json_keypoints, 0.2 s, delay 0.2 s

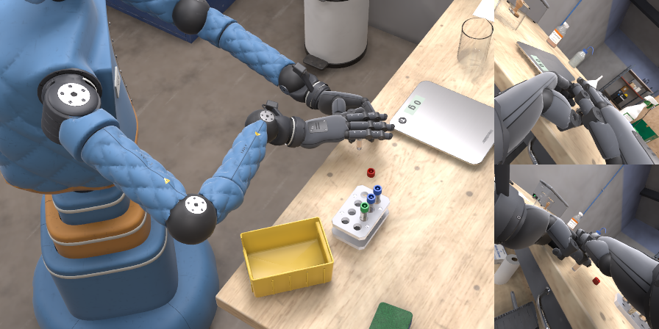R 629 -267 10, 51 -7 -86, 85 -8 52, 27, tips 58 103 74, 33 143 97, 6 150 105, -22 144 97. L 652 -262 41, 2 -99 -10, -100 -2 -1, 26, tips 17 -26 123, 25 -68 124, 6 -68 125, -13 -40 67. Camera 314 -1375 1409, 5 62 -78, 98 -17 -7
{"right": {"points": [567.7, -258.3, 113.1, 609.1, -264.8, -1.7, 648.8, -268.3, 22.3], "thumb": [58.2, 103.2, 74.1], "index": [33.3, 142.6, 96.7], "middle": [5.6, 149.8, 105.4], "ring": [-21.9, 144.1, 97.0]}, "left": {"points": [648.8, -143.1, 53.2, 628.6, -262.9, 41.0, 674.4, -261.9, 41.2], "thumb": [17.2, -25.6, 123.4], "index": [25.4, -67.8, 124.3], "middle": [5.6, -68.2, 124.6], "ring": [-13.1, -40.3, 66.6]}}

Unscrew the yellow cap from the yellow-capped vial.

{"right": {"points": [567.8, -258.3, 127.0, 608.3, -264.6, 11.7, 649.0, -268.3, 36.1], "thumb": [57.9, 103.3, 74.2], "index": [33.2, 142.6, 96.6], "middle": [5.6, 152.6, 101.6], "ring": [-21.6, 143.7, 97.0]}, "left": {"points": [648.8, -143.1, 52.9, 628.7, -263.0, 40.8, 674.3, -262.0, 41.1], "thumb": [16.4, -25.4, 123.5], "index": [25.3, -67.9, 124.3], "middle": [5.6, -68.1, 124.7], "ring": [-13.3, -40.3, 65.9]}}
